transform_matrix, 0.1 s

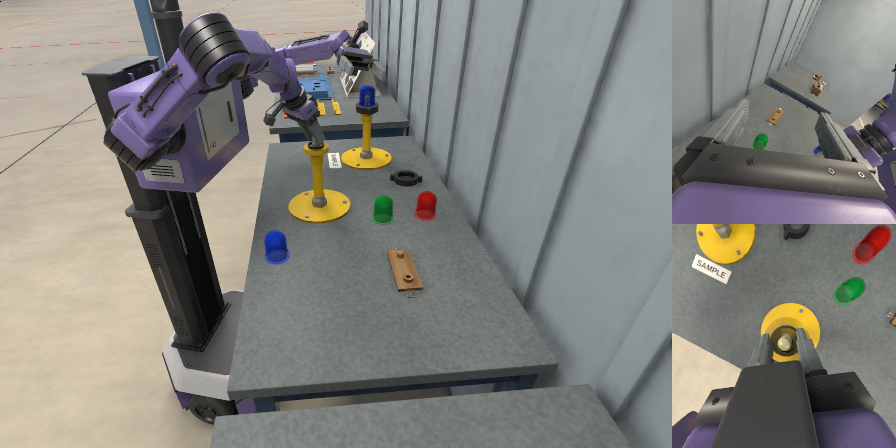R 352 127 998, 27 37 -89, 80 -61 -1, 36. L 479 262 1148, 50 -84 -20, -81 -54 22, 94. Base. Camera 644 -917 1418, -18 81 -56, 98 21 -3
right matrix: 0.542 0.795 0.273 0.352 0.706 -0.607 0.366 0.127 0.456 -0.005 -0.890 0.998; gripper: 0.036
left matrix: 0.295 -0.814 0.500 0.479 -0.054 -0.536 -0.842 0.262 0.954 0.222 -0.202 1.148; gripper: 0.094
base: 0.000 0.000 0.000

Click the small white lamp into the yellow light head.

right matrix: 0.542 0.795 0.273 0.352 0.706 -0.607 0.365 0.126 0.456 -0.005 -0.890 0.998
left matrix: 0.295 -0.814 0.500 0.479 -0.054 -0.536 -0.842 0.261 0.954 0.221 -0.202 1.148
